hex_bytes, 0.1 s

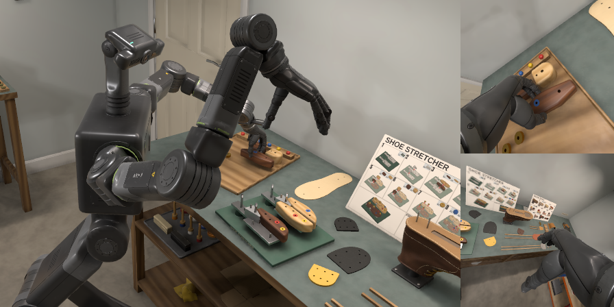R 161 444 972, 0 100 0, 100 0 5, 96, tips 15 -12 123, 21 106 124, 4 106 125, -13 107 122, -28 104 102. L 155 967 1818, -9 99 -9, -65 -13 -75, 38, tips 15 -21 124, 24 -75 125, 6 -73 125, -10 -41 61, -21 -40 55. Base. Camera 1022, 3 47 88, 100 -6 0

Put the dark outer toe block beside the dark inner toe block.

80080080080080080000080080080080080080080080080080080080080080080085D8836E48037E78CAC228008008008008008008008008008008008007FA8037EE800800800
